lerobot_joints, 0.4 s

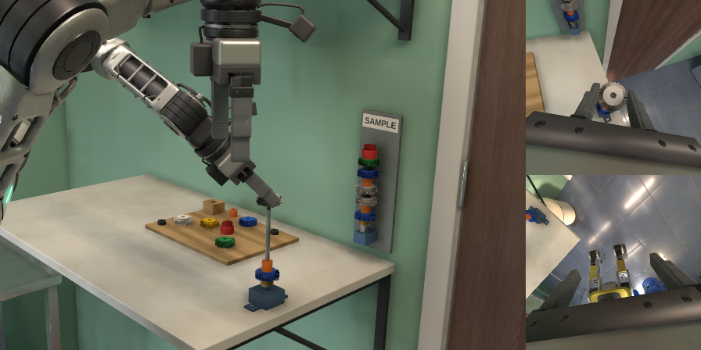R joints 152 25 -120 85 -37 99 -131, 382 -128 1226, 0 0 -100, 0 -100 0, 110. L joints -41 137 45 119 68 -52 -98, 520 194 1049, 71 -1 -71, -1 -100 0, 42. Torso joints 378. Base. Camera 225 -895 1402, 24 93 -27, 97 -25 3
{"right_j1.pos": 152.4, "right_j2.pos": 24.9, "right_j3.pos": -120.4, "right_j4.pos": 84.8, "right_j5.pos": -36.5, "right_j6.pos": 99.2, "right_j7.pos": -131.3, "right_grip.pos": 100, "left_j1.pos": -41.4, "left_j2.pos": 137.0, "left_j3.pos": 44.9, "left_j4.pos": 119.4, "left_j5.pos": 68.4, "left_j6.pos": -51.6, "left_j7.pos": -97.5, "left_grip.pos": 39, "t1.pos": 378.0, "forward.pos": 0.0, "left.pos": 0.0, "turn_left.pos": 0.0}

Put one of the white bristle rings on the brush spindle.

{"right_j1.pos": 152.5, "right_j2.pos": 25.0, "right_j3.pos": -120.4, "right_j4.pos": 84.8, "right_j5.pos": -36.5, "right_j6.pos": 99.3, "right_j7.pos": -131.3, "right_grip.pos": 100, "left_j1.pos": -48.1, "left_j2.pos": 137.9, "left_j3.pos": 42.3, "left_j4.pos": 120.8, "left_j5.pos": 56.7, "left_j6.pos": -50.0, "left_j7.pos": -88.3, "left_grip.pos": 30, "t1.pos": 377.9, "forward.pos": 0.1, "left.pos": 0.0, "turn_left.pos": 0.0}
